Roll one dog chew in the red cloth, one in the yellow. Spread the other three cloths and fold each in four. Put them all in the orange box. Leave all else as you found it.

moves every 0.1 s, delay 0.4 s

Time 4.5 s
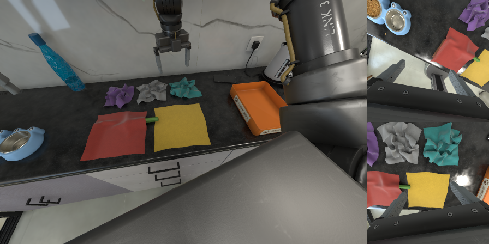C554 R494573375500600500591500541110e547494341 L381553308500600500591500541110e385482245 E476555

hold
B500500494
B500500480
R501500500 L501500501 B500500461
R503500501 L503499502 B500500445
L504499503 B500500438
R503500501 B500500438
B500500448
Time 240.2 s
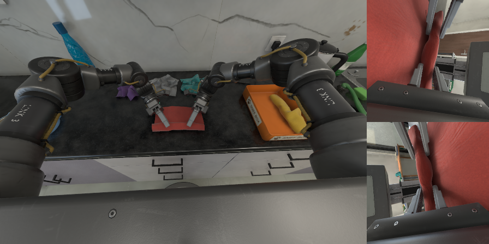C556 R510623330454545423498586552026e582551337 L486623329554545429503415448026e416556327 E497556

R500500499
hold
hold
L500499499500501500510
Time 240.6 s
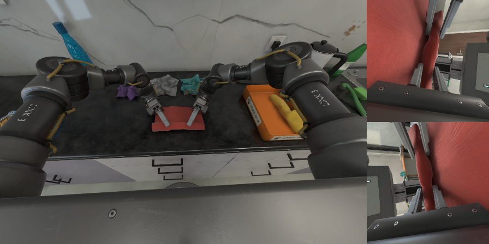C556 R510623330454543422498587549026e581552337 L486623329554543428502413450026e418557328 E497556

hold
L499498499501500501500
L499499499502500501505
L499500500505500501500
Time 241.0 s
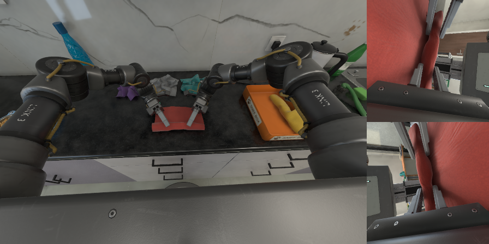C556 R510623330454543422498587550026e581552337 L486623329554543428502413450026e418557328 E497556

L499500502508500500500
L498500502512500501500
L498499502514500501503
L499498501515500501500
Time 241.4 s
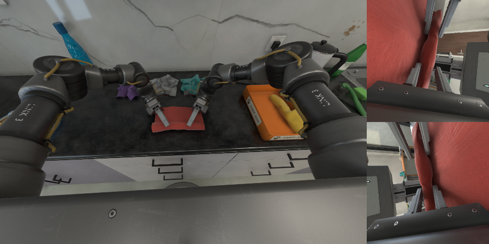C556 R510623330454543422498587550026e581552337 L486622329554545429502415448037e416556328 E497556

L499499501515500500500
L498499501516500500500e479490494
L499499501517500501504
L499498501518500501500
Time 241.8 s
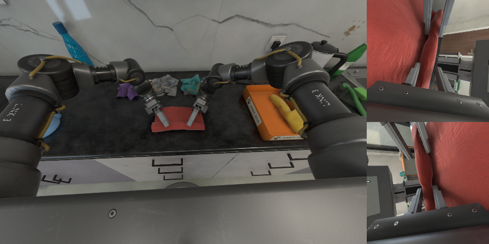C556 R510623330454543422498587550026e581552337 L486622329553557438503425434040e409553326 E497556

L499499500518500501500
L499499500518500501500
L499500500518500501500
L500500500519500501500
